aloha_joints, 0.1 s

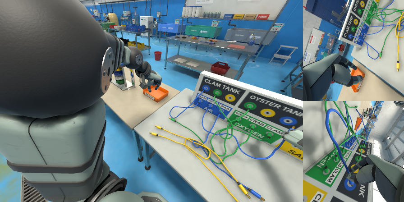R joints 139 54 21 98 -7 -4 -133, 637 -301 971, 83 -17 -53, 24 97 8, 0, tips 13 31 104, 14 46 106, 5 38 53, -8 36 46. L joints 170 -14 -39 114 -47 -24 -25, 467 277 1080, 9 19 -98, -91 41 0, 11, tips 12 -23 105, 13 -56 105, 5 -36 62, -8 -34 55. Torso joints 628. Base. Head 35 41. Camera 123 47 1369, 61 43 -66, 57 -82 0
[2.975, -0.248, -0.680, 1.982, -0.817, -0.412, -0.436, 0.13, 0.012, -0.023, 0.105, 0.013, -0.056, 0.105, 0.005, -0.036, 0.062, -0.008, -0.034, 0.055, 2.433, 0.943, 0.374, 1.715, -0.115, -0.077, -2.323, 0.00, 0.013, 0.031, 0.104, 0.014, 0.046, 0.106, 0.005, 0.038, 0.053, -0.008, 0.036, 0.046, 0.628, 0.000, 0.000, 0.000, 0.610, 0.723]

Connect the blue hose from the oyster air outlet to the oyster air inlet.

[2.977, -0.248, -0.681, 1.984, -0.818, -0.413, -0.437, 0.13, 0.013, -0.022, 0.104, 0.013, -0.056, 0.105, 0.005, -0.036, 0.062, -0.008, -0.034, 0.055, 2.325, 0.910, 0.411, 1.578, -0.222, -0.215, -2.355, 0.00, 0.016, 0.053, 0.094, 0.019, 0.022, 0.094, 0.005, 0.038, 0.053, -0.008, 0.035, 0.047, 0.628, 0.000, 0.000, 0.000, 0.609, 0.723]
